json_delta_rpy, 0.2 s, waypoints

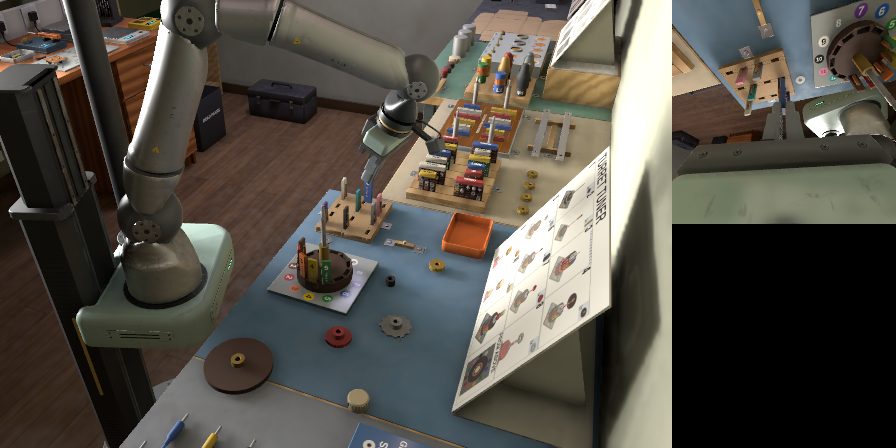R 446 91 163, -32 19 -93, -51 -86 -1, 5. Base. Camera 433 -862 703, -5 82 -57, 100 5 -1

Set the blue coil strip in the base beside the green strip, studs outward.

{"arm": {"position": {"x": -11.8, "y": -35.4, "z": -10.0}, "rotation": {"roll": -0.3, "pitch": 0.4, "yaw": 20.5}, "grip": 0.00}, "base": {"forward": 0.1, "left": 0.1, "turn_left": 0.0}}
